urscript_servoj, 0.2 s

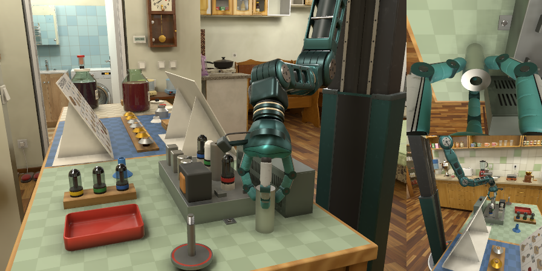R joints -15 16 81 18 -61 152, 515 146 912, 0 0 -100, -78 -63 0, 31, tips 0 -22 151, 22 13 152, -20 12 152. Torso joints 828. Base. Camera 1023 585 1215, -60 -76 -25, -78 63 -2
servoj([-0.2610, 0.2846, 1.4143, 0.3063, -1.0674, 2.6591])
rq_move(202)
set_thumb([0.000, -0.022, 0.151])
set_index([0.022, 0.013, 0.152])
set_middle([-0.020, 0.012, 0.152])
set_torso([0.828])
set_base([0.000, 0.000, 0.0000])

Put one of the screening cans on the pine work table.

servoj([-0.2599, 0.2837, 1.4144, 0.3075, -1.0662, 2.6581])
rq_move(194)
set_thumb([0.000, -0.025, 0.152])
set_index([0.024, 0.014, 0.152])
set_middle([-0.023, 0.013, 0.152])
set_base([0.000, 0.000, 0.0002])
